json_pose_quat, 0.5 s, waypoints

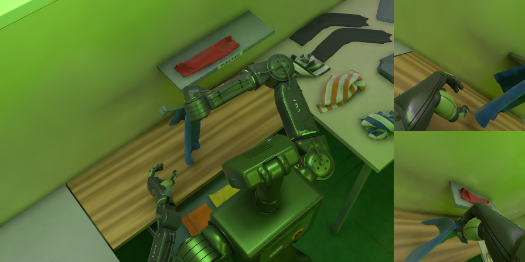R 479 -86 1139, 14 -9 -99, 84 -52 17, 0, tips 14 41 126, 25 48 125, 7 52 126, -10 43 56, -22 42 51. L 437 72 931, 44 -83 -34, -88 -47 0, 40, tips 15 -19 124, 24 -74 126, 6 -74 125, -10 -40 66, -21 -39 60. Base. Camera -325 439 2433, 46 -31 -83, -62 -79 -5
{"right": {"position": [0.479, -0.086, 1.139], "rotation": [0.076, 0.871, 0.485, 0.038], "gripper": 0.000, "thumb": [0.014, 0.041, 0.126], "index": [0.025, 0.048, 0.125], "middle": [0.007, 0.052, 0.126], "ring": [-0.010, 0.043, 0.056], "little": [-0.022, 0.042, 0.051]}, "left": {"position": [0.437, 0.072, 0.931], "rotation": [0.297, 0.700, -0.422, 0.493], "gripper": 0.040, "thumb": [0.015, -0.019, 0.124], "index": [0.024, -0.074, 0.126], "middle": [0.006, -0.074, 0.125], "ring": [-0.010, -0.040, 0.066], "little": [-0.021, -0.039, 0.060]}, "base": [0.000, 0.000, 0.000]}

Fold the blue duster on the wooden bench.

{"right": {"position": [0.478, -0.088, 1.139], "rotation": [0.078, 0.869, 0.486, 0.045], "thumb": [0.016, 0.059, 0.119], "index": [0.022, 0.040, 0.122], "middle": [0.006, 0.043, 0.122], "ring": [-0.010, 0.044, 0.056], "little": [-0.021, 0.041, 0.052]}, "left": {"little": [-0.021, -0.039, 0.059]}}
